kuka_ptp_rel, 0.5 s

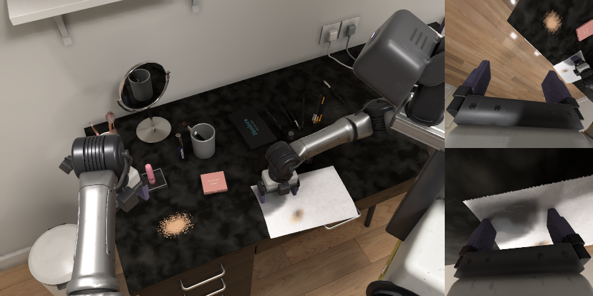R joints 44 38 -72 107 -127 89 -78, 430 -162 753, 0 0 -100, -61 -79 0, 93. L joints 101 46 -88 92 -82 100 -133, 560 269 1113, 0 0 -100, 0 -100 0, 94. Torso joints 392. Base. Camera 143 463 1809, 39 -49 -78, -80 -60 -2

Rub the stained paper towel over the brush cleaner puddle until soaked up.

R: PTP_REL {A1 0.79, A2 -2.01, A3 -0.30, A4 -1.77, A5 0.05, A6 0.39, A7 -0.34}
R: GRIP(93.8)
